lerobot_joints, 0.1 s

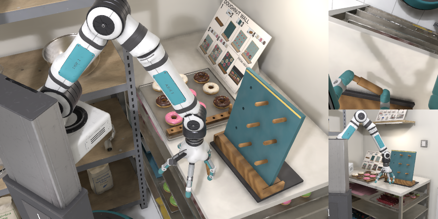R joints 67 28 122 -1 29 -86, 228 -406 69, -1 -2 -100, 94 35 -1, 158, tips 0 -119 127, 111 -36 130, 69 94 129, -35 55 149, -57 -17 148. Torso joints 734. Base. Camera -563 -835 1146, 62 43 -66, 54 -84 -3
{"j1.pos": 67.1, "j2.pos": 28.3, "j3.pos": 122.1, "j4.pos": -1.5, "j5.pos": 28.8, "j6.pos": -86.0, "grip.pos": 100, "thumb_x.pos": 0.0, "thumb_y.pos": -118.5, "thumb_z.pos": 126.9, "index_x.pos": 111.0, "index_y.pos": -36.1, "index_z.pos": 129.7, "middle_x.pos": 69.0, "middle_y.pos": 94.5, "middle_z.pos": 129.5, "ring_x.pos": -35.3, "ring_y.pos": 55.1, "ring_z.pos": 148.5, "little_x.pos": -56.6, "little_y.pos": -17.0, "little_z.pos": 148.3, "t1.pos": 733.9, "forward.pos": 0.0, "left.pos": 0.0, "turn_left.pos": 0.0}

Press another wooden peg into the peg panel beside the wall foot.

{"j1.pos": 67.4, "j2.pos": 32.7, "j3.pos": 121.2, "j4.pos": -1.2, "j5.pos": 25.8, "j6.pos": -88.0, "grip.pos": 100, "thumb_x.pos": 0.0, "thumb_y.pos": -118.4, "thumb_z.pos": 126.9, "index_x.pos": 111.6, "index_y.pos": -36.3, "index_z.pos": 129.0, "middle_x.pos": 68.6, "middle_y.pos": 94.3, "middle_z.pos": 129.4, "ring_x.pos": -35.5, "ring_y.pos": 49.3, "ring_z.pos": 148.9, "little_x.pos": -53.8, "little_y.pos": -11.4, "little_z.pos": 148.2, "t1.pos": 733.9, "forward.pos": 0.1, "left.pos": 0.0, "turn_left.pos": 0.0}
